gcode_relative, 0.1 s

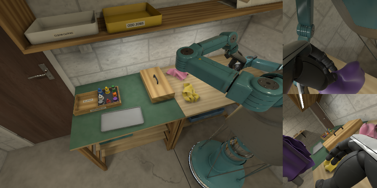R 419 -127 961, -71 69 -16, 70 72 0, 47, tips 15 16 124, 21 78 125, 4 78 125. L 338 1 1083, 0 0 -100, 42 91 0, 0, tips 16 -44 122, 22 -57 124, 4 -55 123. Base. Camera -122 687 1609, 65 -14 -75, -28 -96 -6

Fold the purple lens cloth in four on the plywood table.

T1 G91 G1 X-1.7 Y8.9 Z-0.2 A0.5 B0.7 C2.5 S39.7
T1 M100 (thumb) 0.5 -0.9 0.0
